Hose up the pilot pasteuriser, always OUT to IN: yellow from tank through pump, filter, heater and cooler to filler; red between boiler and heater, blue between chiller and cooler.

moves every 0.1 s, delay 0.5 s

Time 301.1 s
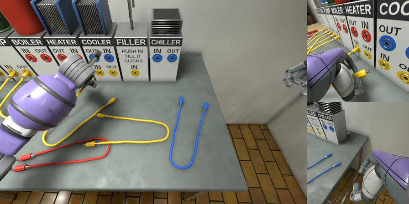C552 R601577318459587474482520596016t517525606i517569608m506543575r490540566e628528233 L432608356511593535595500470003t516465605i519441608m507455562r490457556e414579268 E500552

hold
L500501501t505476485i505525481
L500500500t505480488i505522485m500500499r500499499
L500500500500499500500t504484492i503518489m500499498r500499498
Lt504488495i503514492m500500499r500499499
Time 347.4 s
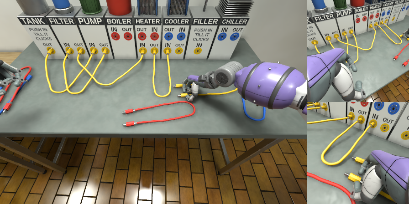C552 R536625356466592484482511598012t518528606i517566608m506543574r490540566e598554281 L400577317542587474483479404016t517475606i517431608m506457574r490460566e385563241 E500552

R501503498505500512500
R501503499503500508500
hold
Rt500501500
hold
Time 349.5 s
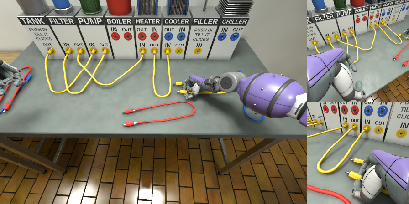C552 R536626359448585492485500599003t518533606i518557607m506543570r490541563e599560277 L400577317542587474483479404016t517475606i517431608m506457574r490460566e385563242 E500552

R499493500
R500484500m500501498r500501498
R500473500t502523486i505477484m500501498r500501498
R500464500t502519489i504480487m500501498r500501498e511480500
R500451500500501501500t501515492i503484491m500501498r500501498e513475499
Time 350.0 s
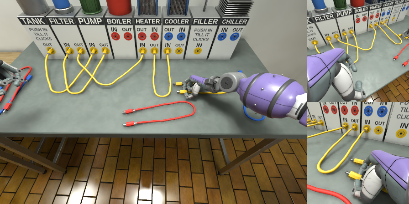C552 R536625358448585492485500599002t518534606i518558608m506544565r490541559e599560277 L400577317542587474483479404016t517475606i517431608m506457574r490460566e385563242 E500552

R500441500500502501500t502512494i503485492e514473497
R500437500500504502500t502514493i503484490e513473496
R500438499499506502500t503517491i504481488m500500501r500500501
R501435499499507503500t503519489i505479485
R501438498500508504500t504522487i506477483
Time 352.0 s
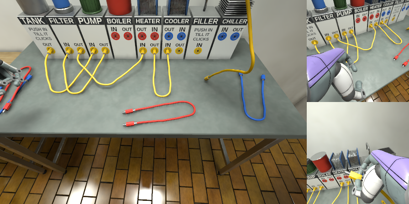C552 R538507356436572527540500592002t517534605i518558609m506545562r490543556e608512275 L400577317542587474483479404016t517475606i517431608m506457574r490460566e385563241 E500552

R521501489500503500500
R511501494
hold
R500500500499500499500
hold
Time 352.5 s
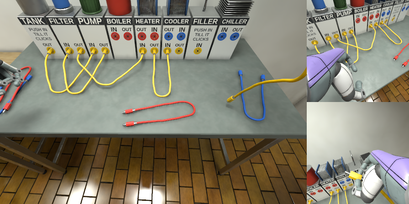C552 R559500344440570539554500584002t517534605i518558609m506545562r490543556e617513262 L400577317542587474483479404016t517475606i517431608m506457574r490460566e385563241 E500552

hold
hold
hold
B505504500
B512510500
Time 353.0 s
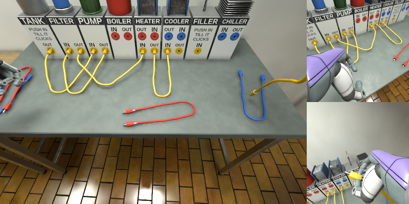C552 R562500343441571539556500583002t517534605i518558609m506545562r490543556e618513260 L400577317542587474483479404016t517475606i517431608m506457574r490460566e385563241 E500552

B520517500
B527522499
B534528499
B539531499
B541534500
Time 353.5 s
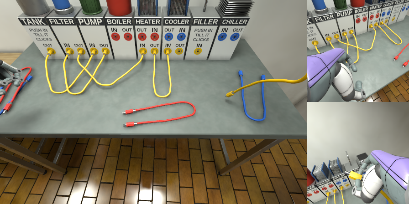C552 R562500343441571540556500583002t517534605i518558609m506545562r490543556e617514261 L400576317541587474483480404016t517475606i517431608m506457574r490460566e385563242 E500552

B543535500
B543535500
Rt504525485i507473477 B540532499
B536529499
B530525499
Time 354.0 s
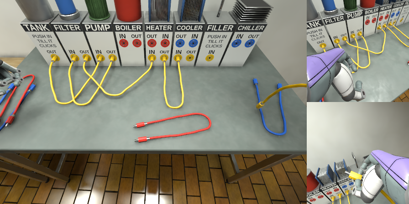C552 R562500343441571539556500583002t517534605i518558609m506545562r490543556e618513260 L400577317541587474483479404016t517475606i517431608m506457574r490460566e385563241 E500552

B525521500
B517515500
B510508500
hold
hold
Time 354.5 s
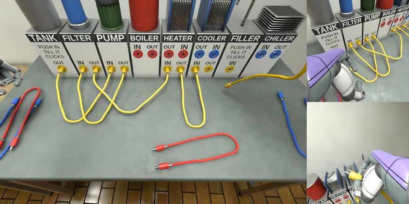C552 R562500343441571539556500583002t517534605i518558609m506545562r490543556e618513260 L400577317542587474483479404016t517475606i517431608m506457574r490460566e385562241 E500552

hold
hold
hold
hold
hold
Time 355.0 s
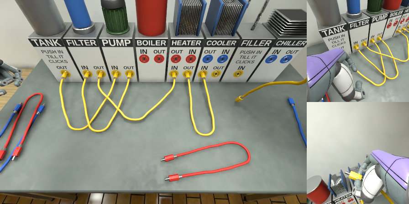C552 R562500343441571539556500583002t517534605i518558609m506545562r490543556e618513260 L400577317542587474483479404016t517475606i517431608m506457574r490460566e385563241 E500552

hold
R506500496500503500500
R514500492500505500500
R522499487500508500500
R529502484500512499500
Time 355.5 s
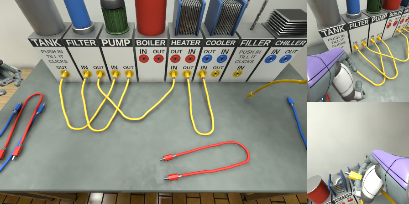C552 R562500343441571539556500583002t517534605i518558609m506545562r490543556e618513260 L400577317542587474483479404016t517475606i517431608m506457574r490460566e385563241 E500552

R531516482499515498500
R529533483497517498500
R519547489496515497500t504524486i507473476
R507555495495512496500
R500559499494511495500t504523488i506474478
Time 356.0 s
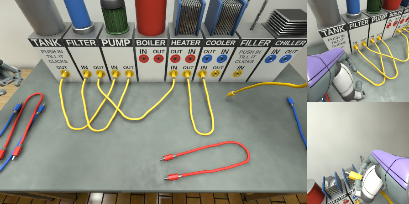C552 R571500338447571547566500576002t517534605i518558609m506545562r490543556e621515254 L400577317542587474483479404016t517475606i517431608m506457574r490460566e385563241 E500552

R496559502493511495500t504521490i506476481
R494558504491512496500t504517493i505479484r500500499e495505518
R492558505490514496500t503513495i504483488m500500499e492504526
R491557507490515495500i504484488
R490556510490515495500t502517491i504482487m501500500
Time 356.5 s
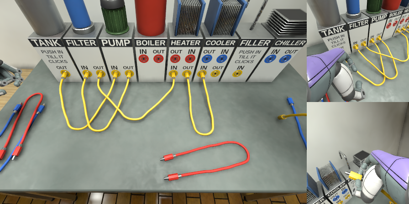C552 R580525333464577553583500556003t517534606i518558609m506545562r490543556e625522246 L400577317542587474483479404016t517475606i517431608m506457574r490460566e385563241 E500552

R491557512491514497500t502521489i505480485m500500501r500500501
R492556514492513498500t502523486i505479483e481516534
R494555515493511498500t503526484i506477481e480517530
R494554516494510498500t503528482i506475479e479520527
R495555516495510499500e478521524
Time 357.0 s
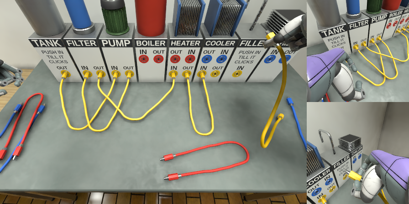C552 R577557337484587546594500533004t519532607i518557608m506545562r490543555e620527261 L400577317542587474483479404016t517475606i517431608m506457574r490460566e385563242 E500552

R495555518496509499500e477523522
R495554522496507500500t504527483e475523521
R496550525497506500500e472522520
R497540530498504500500e472518519
R498527533499501500500e474512517
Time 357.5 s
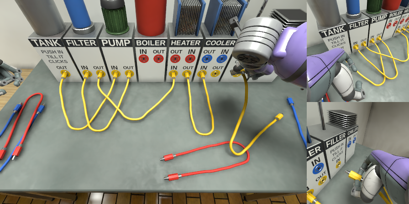C552 R574588344495593537599500512003t518533607i519557607m506545563r490543556e608537276 L400577317541587474483479404016t517475606i517431608m506457574r490460566e385563241 E500552

R500516530500499500500
R500508524500498500500
R500503514
hold
Rt503525484i506476481
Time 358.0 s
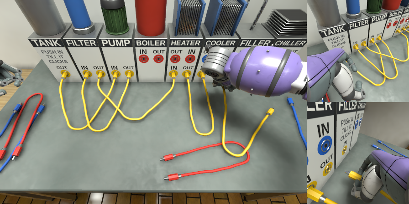C552 R572612358499595532600500503003t518533607i519557607m506545563r490543556e593547287 L400577317541587474483479404016t517475606i517431608m506457574r490460566e385563241 E500552

R501499500501500500500t503521488i505479485m500500499r500501499
Rt502517491i504483489m500501498r500501498
R500500500500499500500t501513494i503486492
R501500502501496500500m501500500r499500500
R502500504501494501500m500499501r500500501
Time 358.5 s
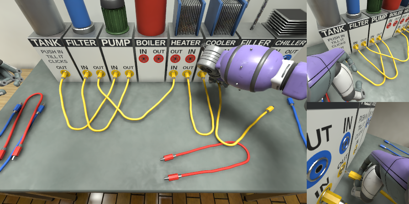C552 R572614365499595532600500504003t518533607i519557607m506545563r490543556e589549290 L400577317542587474483479404016t517475606i517431608m506457574r490460566e385562241 E500552

R501500505
R500499505500498500500
R500499506
R501500506
R500500503
